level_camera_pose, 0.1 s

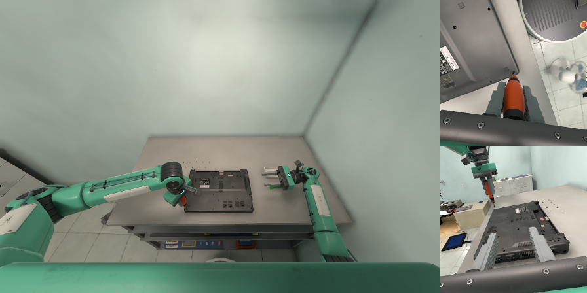R 227 640 392, -99 12 -1, -1 0 100, 50. L -166 637 281, 0 100 0, -53 0 -85, 26. Base. Head 0 46. Camera 759, 0 72 69, 100 0 0
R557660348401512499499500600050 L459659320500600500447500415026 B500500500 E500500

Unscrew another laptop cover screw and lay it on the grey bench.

L458660320500600500477500403000
